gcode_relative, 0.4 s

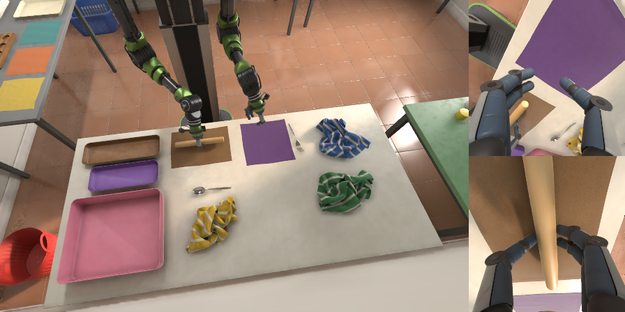R 432 -2 33, 0 0 -100, -100 0 0, 26, tips 0 -22 145, 12 21 147, -12 21 147. L 403 292 132, 0 0 -100, 85 52 0, 40, tips 0 29 146, 12 -28 147, -12 -28 147. Base. Camera 1044 117 1057, -44 5 -90, 13 99 -1

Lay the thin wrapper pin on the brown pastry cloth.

T1 G91 G1 X-0.3 Y0.6 Z-2.1 A0.0 B0.0 C0.0 S11.5
T2 G91 G1 X0.0 Y0.0 Z0.0 A0.0 B0.0 C0.0 S39.8
